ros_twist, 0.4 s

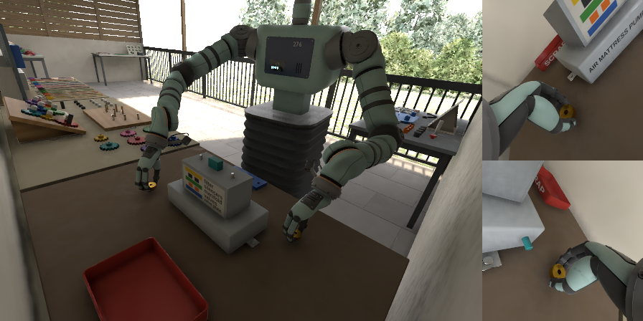R 625 -129 802, 2 -1 -100, 97 26 2, 21, tips 13 21 104, 20 56 105, 5 55 105. L 533 291 803, 0 -4 -100, -97 25 -1, 22, tips 13 -21 104, 20 -55 105, 5 -55 105. Base. Camera 953 400 1185, -75 -49 -44, -58 81 7

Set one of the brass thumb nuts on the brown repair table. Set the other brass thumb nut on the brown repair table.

right_twist: {linear: {x: 0.000, y: -0.001, z: -0.016}, angular: {x: 0.00, y: 0.00, z: 0.00}}
right_gripper: {position: 0.024}
right_thumb: {thumb_x: -0.002, thumb_y: -0.042, thumb_z: 0.011}
right_index: {index_x: 0.003, index_y: 0.022, index_z: 0.005}
right_middle: {middle_x: 0.000, middle_y: 0.021, middle_z: 0.007}
left_twist: {linear: {x: 0.001, y: 0.000, z: -0.020}, angular: {x: 0.00, y: 0.00, z: 0.00}}
left_gripper: {position: 0.024}
left_thumb: {thumb_x: -0.002, thumb_y: 0.041, thumb_z: 0.010}
left_index: {index_x: 0.002, index_y: -0.024, index_z: 0.006}
left_middle: {middle_x: -0.002, middle_y: -0.021, middle_z: 0.008}
cmd_vel: {linear: {x: 0.000, y: 0.000}, angular: {z: 0.000}}
